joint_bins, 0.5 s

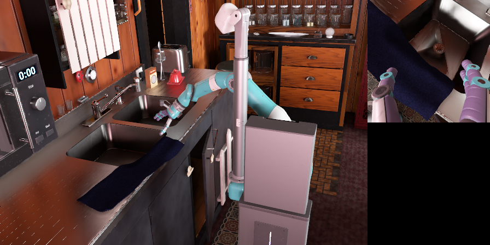R joints -77 43 77 45 38 -14, 98 592 1039, -30 67 -68, 79 57 21, 104, tips 0 -60 123, 10 59 124, -10 59 124. Torso joints 582. Camera -1278 -195 1839, 81 38 -45, 40 -91 -7

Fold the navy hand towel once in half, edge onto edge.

131 136 110 90 145 60 227 128 131 127 128 124 127 128 125 127 128
